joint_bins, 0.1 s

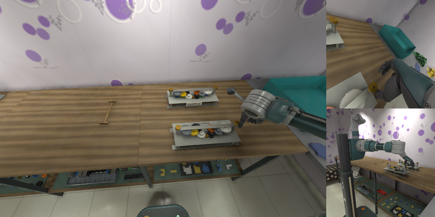R joints 83 84 -94 120 47 -88 103, 442 -418 112, 0 0 -100, 46 -89 0, 49, tips 8 17 123, 24 81 125, 6 80 125, -10 41 66, -21 39 59. Torso joints 669. Base. Camera 130 -11 589, 67 -5 -74, -7 -100 0

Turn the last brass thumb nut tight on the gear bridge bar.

128 125 129 127 128 127 129 141 129 127 128 128 128 128 128 128 128 128 128 128 128 128 128 128 128 128 128
